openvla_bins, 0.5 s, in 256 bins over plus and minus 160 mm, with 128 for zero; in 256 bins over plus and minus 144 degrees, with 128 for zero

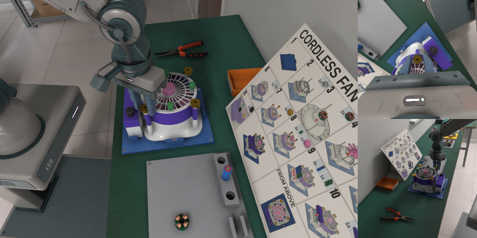R -82 -29 562, 4 62 78, -86 -37 35, 31. Camera 542, -5 -62 -78

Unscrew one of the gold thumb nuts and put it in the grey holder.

127 128 128 128 122 120 0
